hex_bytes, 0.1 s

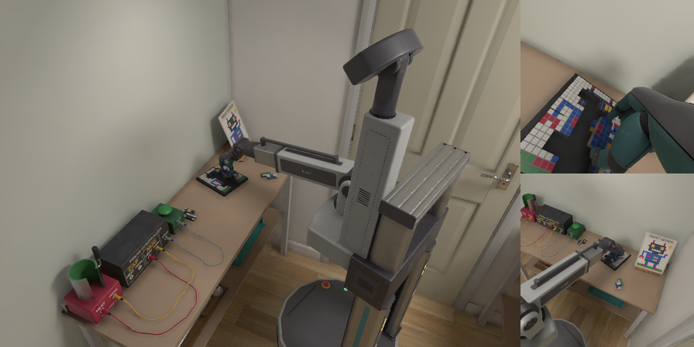R -162 1168 1501, 1 100 0, -69 0 73, 23, tips 15 16 122, 15 76 123, 7 33 70, -8 28 64, -17 31 56. Base. Camera 1227, 0 62 79, 100 -1 0

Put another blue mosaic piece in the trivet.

86281383A8067FF798EA9800800800800800800800800800800800800800800800800800800
